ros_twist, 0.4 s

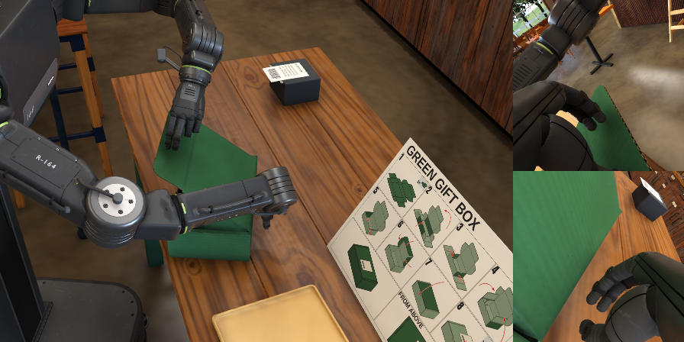R 586 -67 846, -1 0 -100, -1 100 0, 16, tips 13 27 103, 20 54 104, 5 56 104, -8 34 55, -18 33 49. L 388 -4 1003, -21 -15 -96, -4 99 -15, 50, tips 13 -7 104, 20 -70 105, 5 -70 105, -8 -34 56, -18 -33 50. Base. Camera 604 -988 1759, -4 76 -64, 100 7 3

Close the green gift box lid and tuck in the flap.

right_twist: {linear: {x: -0.036, y: 0.070, z: -0.006}, angular: {x: 0.00, y: 0.00, z: 0.00}}
right_gripper: {position: 0.027}
right_thumb: {thumb_x: -0.001, thumb_y: -0.014, thumb_z: 0.004}
right_index: {index_x: 0.000, index_y: 0.007, index_z: 0.002}
right_middle: {middle_x: 0.000, middle_y: 0.006, middle_z: 0.004}
right_ring: {ring_x: 0.000, ring_y: -0.001, ring_z: 0.003}
right_little: {little_x: -0.001, little_y: 0.000, little_z: 0.002}
left_twist: {linear: {x: -0.078, y: -0.002, z: -0.141}, angular: {x: 0.25, y: -0.32, z: -0.03}}
left_gripper: {position: 0.049}
left_thumb: {thumb_x: 0.001, thumb_y: -0.003, thumb_z: 0.000}
left_index: {index_x: 0.000, index_y: 0.000, index_z: 0.000}
left_middle: {middle_x: 0.000, middle_y: 0.000, middle_z: 0.000}
left_ring: {ring_x: 0.000, ring_y: 0.000, ring_z: 0.000}
left_little: {little_x: 0.000, little_y: 0.000, little_z: 0.000}
cmd_vel: {linear: {x: 0.000, y: 0.000}, angular: {z: 0.000}}
